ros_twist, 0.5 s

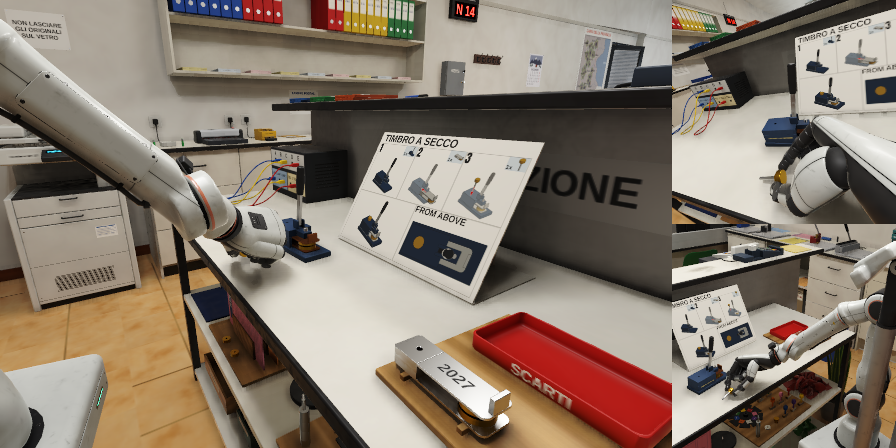R 458 294 33, -14 72 -68, 98 18 0, 9, tips 21 45 176, 22 87 178, 9 65 89, -15 61 79, -31 60 72. Base. Camera 363 -492 323, 35 89 -29, 93 -37 -1

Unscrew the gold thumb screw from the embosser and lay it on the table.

twist: {linear: {x: 0.000, y: 0.000, z: -0.021}, angular: {x: 0.00, y: 0.00, z: 0.00}}
gripper: {position: 0.000}
thumb: {thumb_x: -0.001, thumb_y: 0.001, thumb_z: -0.001}
index: {index_x: 0.000, index_y: -0.004, index_z: 0.000}
middle: {middle_x: 0.000, middle_y: 0.000, middle_z: 0.000}
ring: {ring_x: 0.000, ring_y: 0.000, ring_z: 0.000}
little: {little_x: 0.000, little_y: 0.000, little_z: 0.000}
cmd_vel: {linear: {x: 0.000, y: 0.000}, angular: {z: 0.000}}
